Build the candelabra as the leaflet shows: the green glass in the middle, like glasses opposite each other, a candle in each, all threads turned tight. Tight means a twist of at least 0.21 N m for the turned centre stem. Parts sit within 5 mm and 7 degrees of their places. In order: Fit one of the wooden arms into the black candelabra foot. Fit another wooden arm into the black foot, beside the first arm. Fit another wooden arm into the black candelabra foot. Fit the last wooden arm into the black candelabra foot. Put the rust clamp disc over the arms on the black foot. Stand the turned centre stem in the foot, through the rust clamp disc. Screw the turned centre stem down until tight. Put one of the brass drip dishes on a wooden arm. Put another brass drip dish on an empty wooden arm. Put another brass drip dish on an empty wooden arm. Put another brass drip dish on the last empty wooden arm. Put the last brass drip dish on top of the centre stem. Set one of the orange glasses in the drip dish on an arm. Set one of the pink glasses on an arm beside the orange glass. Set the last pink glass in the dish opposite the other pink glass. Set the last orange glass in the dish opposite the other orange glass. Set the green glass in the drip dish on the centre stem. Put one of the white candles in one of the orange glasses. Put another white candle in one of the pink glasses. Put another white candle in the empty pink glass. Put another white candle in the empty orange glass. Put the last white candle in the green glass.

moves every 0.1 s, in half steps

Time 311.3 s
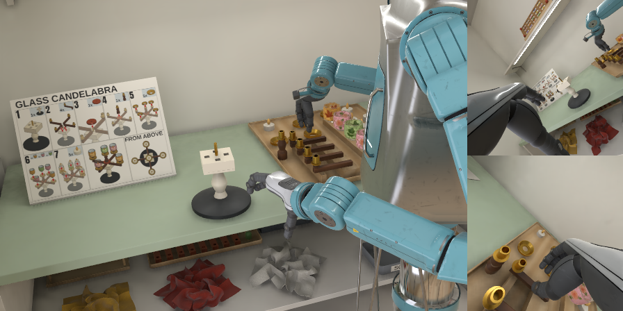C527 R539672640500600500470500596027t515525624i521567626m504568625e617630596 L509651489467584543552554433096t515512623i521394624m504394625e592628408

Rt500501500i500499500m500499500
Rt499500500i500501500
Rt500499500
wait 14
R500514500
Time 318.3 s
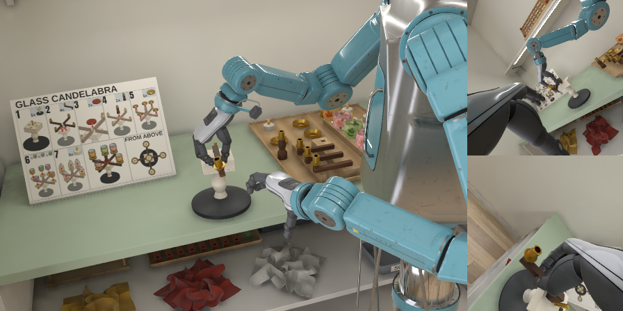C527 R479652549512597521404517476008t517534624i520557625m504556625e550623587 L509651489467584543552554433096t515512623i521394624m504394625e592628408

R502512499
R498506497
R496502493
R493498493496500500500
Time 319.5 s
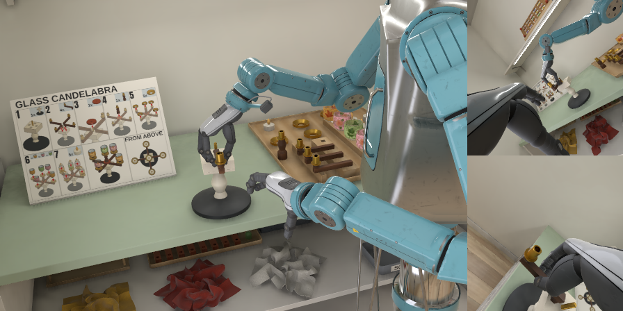C527 R479652550497600495404496474007t516534624i520557625m504556625e562628593 L509651489467584543552554433096t515512623i521394624m504394625e592628408

hold
hold
R502504503497498502500t500525490
R505506504495496503500
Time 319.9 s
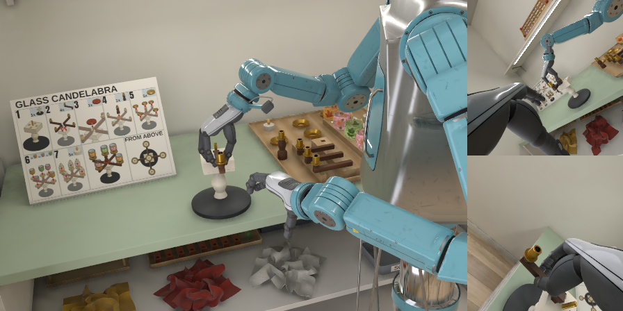C527 R479653550496600493404495473007t516534624i520557625m504556625e564628594 L509651489467584543552554433096t515512623i521394624m504394625e592628408

R504508502
R499510503
R500512500
R500512500504500500500
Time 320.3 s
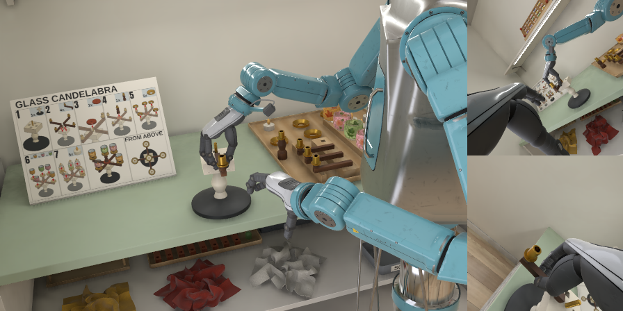C527 R480655550496600493404494472008t516534624i520557625m504556625e565629595 L509651489467584543552554433096t515512623i521394624m504394625e592628408

R500508500
hold
Rt499525490
hold
Rt499519493i500487494m500494497
Rt499507498i500495498m500498499
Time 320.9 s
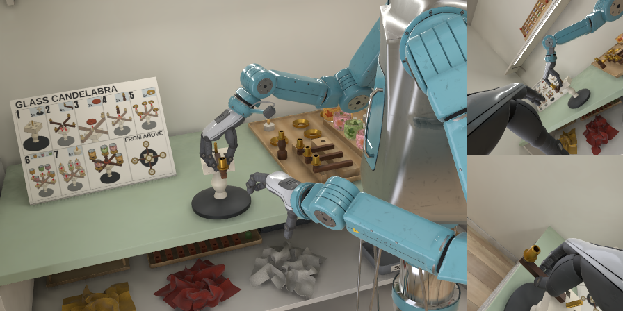C527 R480655550496600495404495472008t516534624i520557625m504556625e565629594 L509651489467584543552554433096t515512623i521394624m504394625e592628408

Rt500499500i500501500m500501500
Rt500499500m500501500
Rt500498500i500501500m500502500
Rt500498500i500502500m500502500
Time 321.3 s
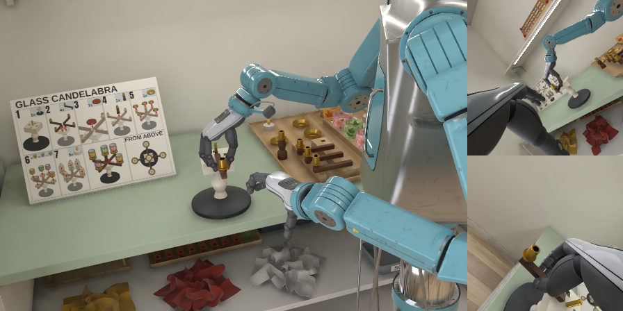C527 R480655550496600495404495472012t516531624i520559626m504558625e565629594 L509651489467584543552554433096t515512623i521394624m504394625e592628408

Rt500495500i500507500m500507500
Rt499494500i500508500m500509500
Rt499496500
hold
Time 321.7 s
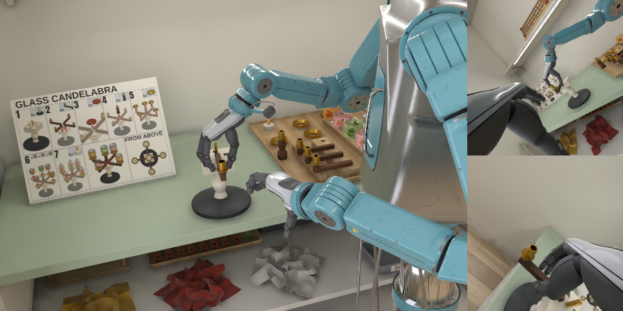C527 R480655550496600495404495472026t516526624i520567626m504567625e565629594 L509651489467584543552554433096t515512623i521394624m504394625e592628408

R500498500i501501500
R500480500
R500460504501502502500
R499446524500516500500
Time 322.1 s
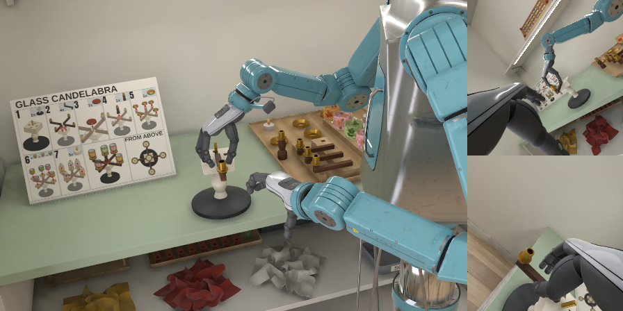C527 R480651551495600495404494472027t515525624i521568626m504568625e564628595 L509651489467584543552554433096t515512623i521394624m504394625e592628408

R498440549499528498500t500501500i500499500
R501450573501534497500
R506466588501538497500
R512480594500538496500
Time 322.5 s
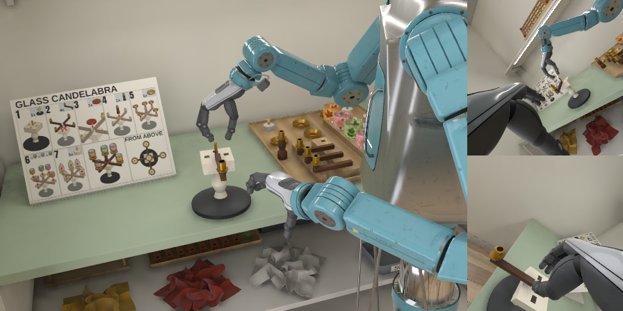C527 R480641563496600496400495493026t515526624i521567626m504568625e564626599 L509651489467584543552554433096t515512623i521394624m504394625e592628408

R518488597501538497500
R527498596501538497500
R534504592501536497500i500501500
R542510589501536497500
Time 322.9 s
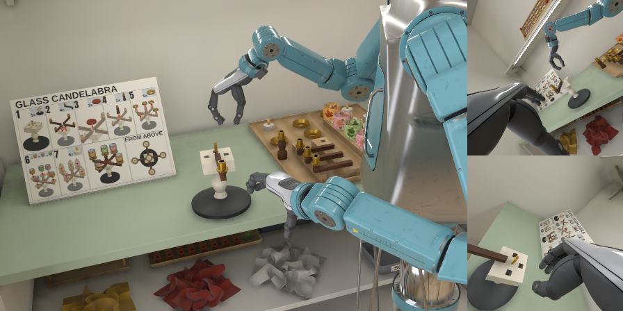C527 R486640586497600496403498524026t515526624i521567626m504568625e571625605 L509651489467584543552554433096t515512623i521394624m504394625e592628408

R547516586501538497500
R554522579502538496500
R558526574502538496500
R564528568502536499500
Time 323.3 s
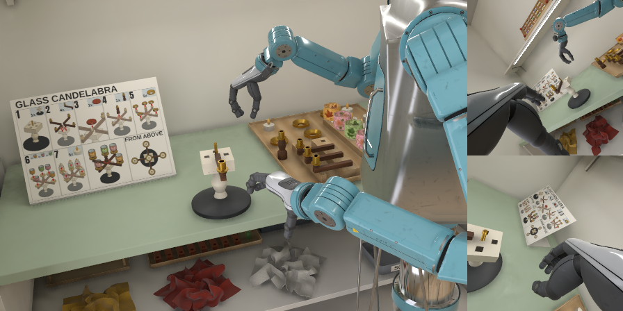C527 R497644604498600497414500551026t515526624i521568626m504568625e584626609 L509651489467584543552554433096t515512623i521394624m504394625e592628408

R570532562502536499500
R574536558501538497500
R575538552501538497500
R577540544502538496500
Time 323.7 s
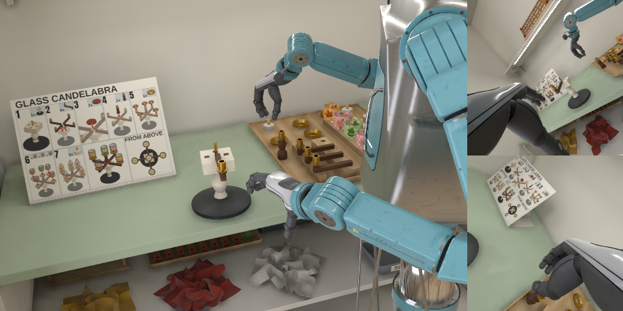C527 R513651616498600498431500573026t515526624i521568626m504568625e600627608 L509651489467584543552554433096t515512623i521394624m504394625e592628408

R580542537503538498500
R581546532502536499500
R583550526501536497500
R579552521501536497500e559502463
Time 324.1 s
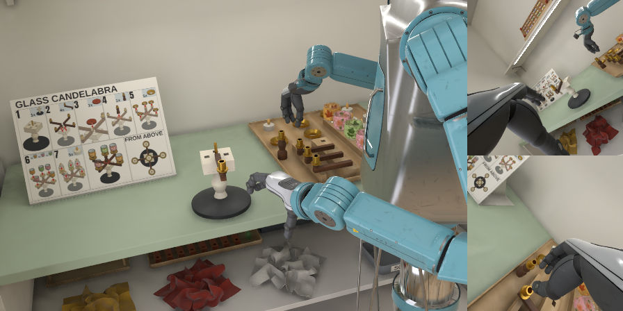C527 R531661624499600499454500589026t515526624i521568626m504568625e615628601 L509651489467584543552554433096t515512623i521394624m504394625e592628408

R573550515503534498500e550500464
R553544509502524499500
R531536504
R514520500502504499500
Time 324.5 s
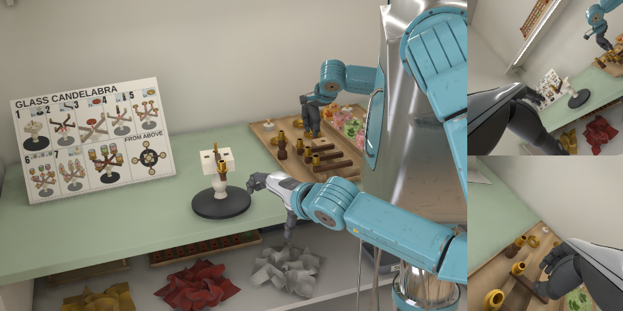C527 R543671626500600500470500595026t515526624i521568626m504568625e624628595 L509651489467584543552554433096t515512623i521394624m504394625e592628408

hold
R499500498500500500500
hold
hold
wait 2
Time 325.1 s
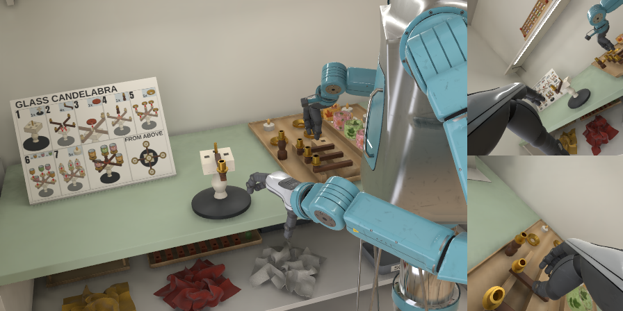C527 R543672626500600501471499596026t515526624i521568626m504568625e624628594 L509651489467584543552554433096t515512623i521394624m504394625e592628408

R500514500
R500528500499498498500
R500542500
R500548500
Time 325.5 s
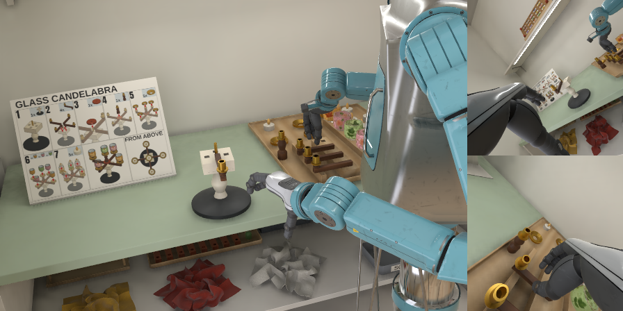C527 R543677626501600500470500595026t515526624i521568626m504568625e624629593 L509651489467584543552554433096t515512623i521394624m504394625e592628408

R500540500
R500528500t500502500i500497500m500497500
R500516500t500504500i500494500m500495500
R500508500t500504500i500494500m500495500
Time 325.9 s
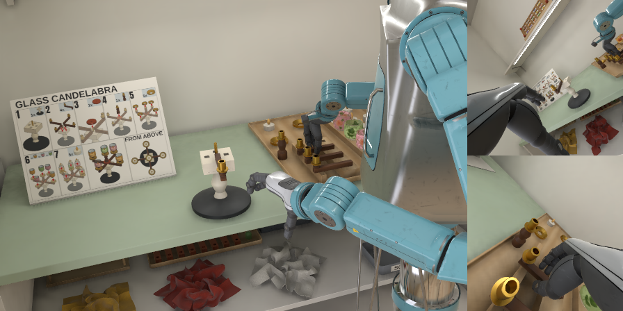C527 R543684626501600500470500595022t515528624i521565626m504565625e623630591 L509651489467584543552554433096t515512623i521394624m504394625e592628408

Rt500504500i500494500m500495500
Rt500504500i500494500m500495500
Ri500494500m500495500
Rt500504500i500493500m500494500
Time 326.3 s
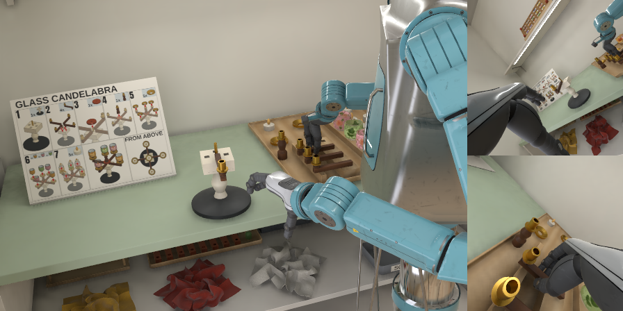C527 R543684626500600500470500595012t516532624i521558626m504559626e623630591 L509651489467584543552554433096t515512623i521394624m504394625e592628408

Rt500499500i500499499m500494500
Rt500506498i499495498m501498499
Rt501517494i499489495m501496497
Rt503526490i499484493m501494495
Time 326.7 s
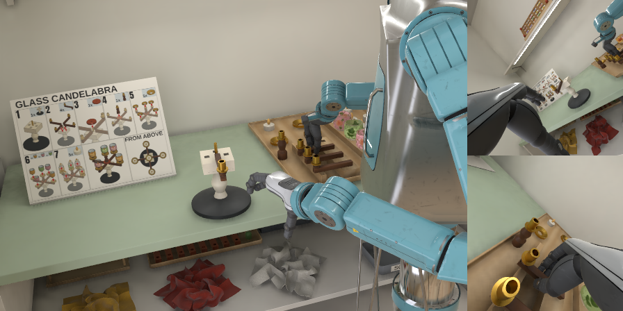C527 R543684626501600500470500595009t515532624i521556625m504557626e623630591 L509651489467584543552554433096t515512623i521394624m504394625e592628408

R500498500t503527490i499483493m500492496
R500484500m500492496
R498466501e504492514
R495454503498500501500
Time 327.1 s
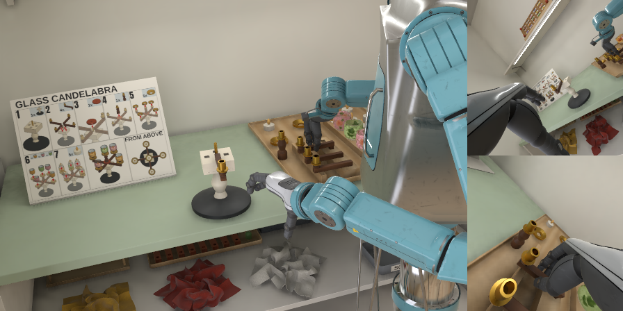C527 R543681626501600500470500595008t516533624i523555626m504557625e624629592 L509651489467584543552554433096t515512623i521394624m504394625e592628408

R489446505
R464436511497502502500
R440432517496502505500
R422436518496502505500
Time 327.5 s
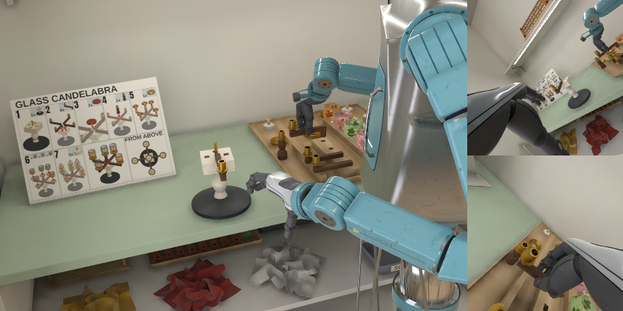C527 R538669627499600498471501596008t515533624i524555626m504557625e617630597 L509651489467584543552554433096t515512623i521394624m504394625e592627408

R414442516495502503500e405506536
R409446512493502504500e397500532
R407448506493504504500e395496521
R406454497495504503500e394494512
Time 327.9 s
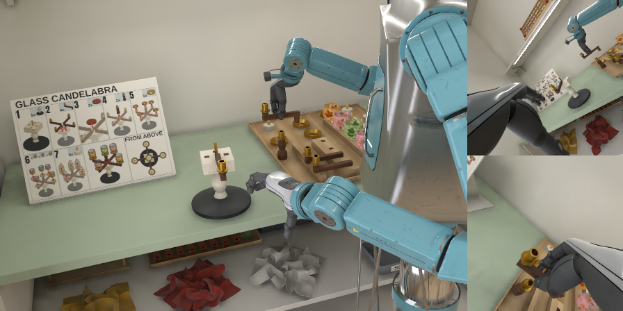C527 R516655631495600493473505596008t515533624i524555626m504557625e595630603 L509651489467584543552554433096t515512623i521394624m504394625e592627408

R404456490496502505500e396488504
R403458481494502506500
R403462473494502506500
R407466464494502506500t504526489i496483492
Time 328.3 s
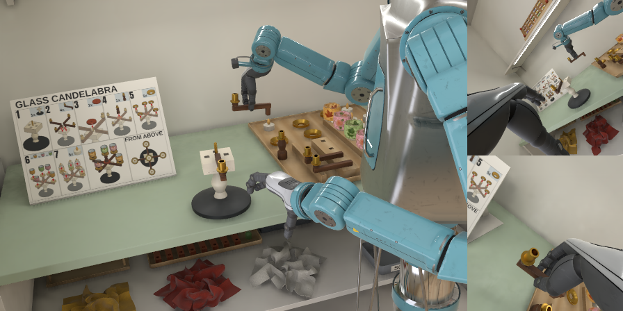C527 R498647628492599490474508596008t515533624i524555626m504557625e572627603 L509651489467584543552554433096t515512623i521394624m504394625e592627408

R412468454496504505500
R416472442496504505500
R421478434494502506500
R427482425493502504500
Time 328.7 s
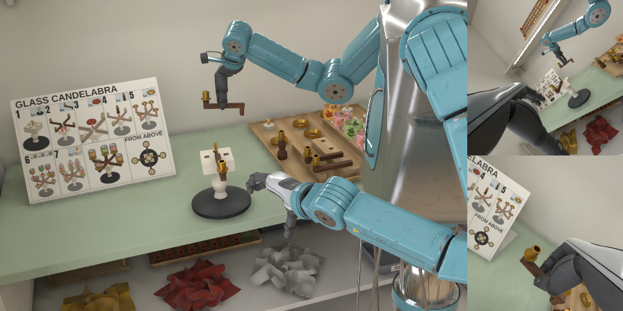C527 R479641616489598486477511597007t516534624i518557626m504556625e554622595 L509651489467584543552554433096t515512623i521394624m504394625e592627408

R436486417493502504500
R445492412494502506500t502524490
R453498407494504506500e461486449
R460502402495504503500
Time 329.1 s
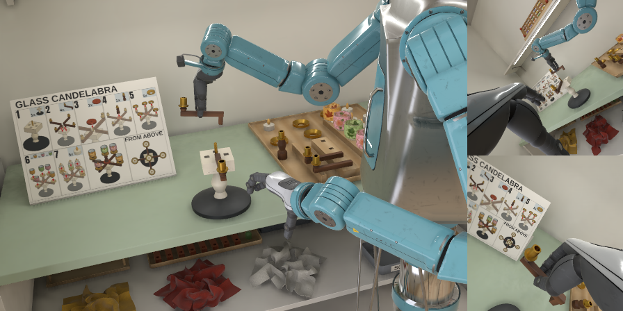C527 R465639598486597482478515596007t516534624i518557626m504556625e543618583 L509651489467584543552554433096t515512623i521394624m504394625e592627408

R468506400495502503500
R476514402493502504500
R483520409493502504500
R491522433e497502473
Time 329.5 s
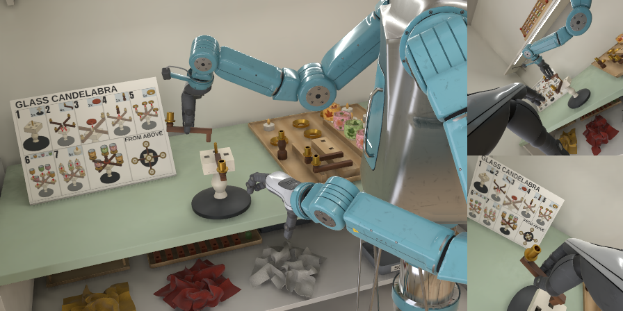C527 R458641574482596478480519596007t516534624i518557626m504556625e539617571 L509651489467584543552554433096t515512623i521394624m504394625e592627408

R497522457t501524490i502480491m501494497e501502497
R499514484498500501500e500500504
R501504497
Ri497483493m500491496
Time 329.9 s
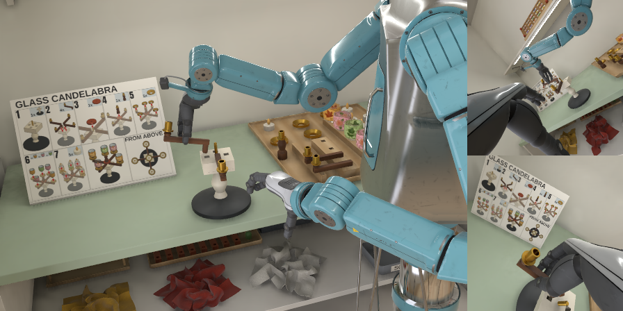C527 R458644569482596477480519596008t515533624i524555625m505558625e539617571 L509651489467584543552554433096t515512623i521394624m504394625e592627408

R500500500
hold
R500500500
hold
hold
